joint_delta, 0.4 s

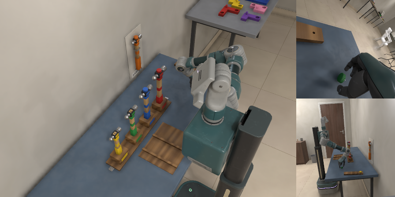R joints 69 79 -97 88 -104 98 -31, 331 -520 28, -10 13 -99, -76 -65 -1, 27, tips 14 18 124, 15 75 125, 7 43 74, -10 41 66, -21 39 60. Torso joints 612. Base. Camera -132 639 1304, 40 -54 -74, -83 -55 -4

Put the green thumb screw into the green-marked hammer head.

R491428503327593569314500t500501500i500500500m500500499r500500500l499500499 B500500500
